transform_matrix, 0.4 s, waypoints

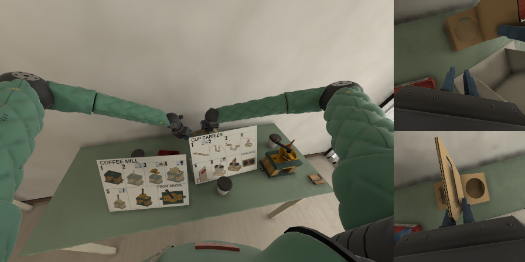R 794 -186 155, 44 0 -90, 0 -100 0, 14. L 742 -43 141, 12 -41 -90, -55 -79 28, 21. Base. Camera 148 -15 797, 70 -10 -70, -14 -99 0
right matrix: 0.900 0.001 0.435 0.794 0.002 -1.000 -0.001 -0.186 0.435 0.002 -0.900 0.155; gripper: 0.014
left matrix: 0.828 -0.548 0.121 0.742 -0.462 -0.787 -0.409 -0.043 0.319 0.283 -0.904 0.141; gripper: 0.021
base: 0.000 0.000 0.000

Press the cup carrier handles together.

right matrix: 0.900 0.002 0.436 0.795 0.003 -1.000 -0.002 -0.184 0.436 0.003 -0.900 0.155
left matrix: 0.931 -0.365 0.000 0.760 -0.307 -0.784 -0.540 -0.024 0.197 0.502 -0.842 0.184; gripper: 0.090
